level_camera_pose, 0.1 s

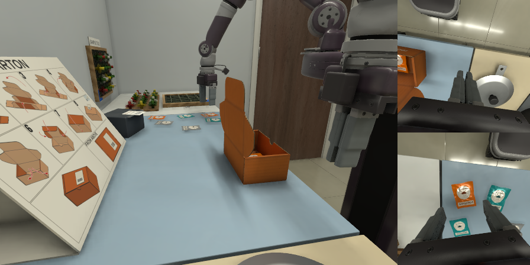R 36 189 961, -1 100 -1, 44 -1 -90, 79. L 205 137 274, -7 100 -2, 15 -1 -99, 6. Base. Camera 258, -1 34 94, 100 2 0
R509547490499600499544499410079 L551534319493600498515499401006 B500500500

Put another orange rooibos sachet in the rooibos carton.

R511555490499600499544499410079 L551534318493600498515499401008
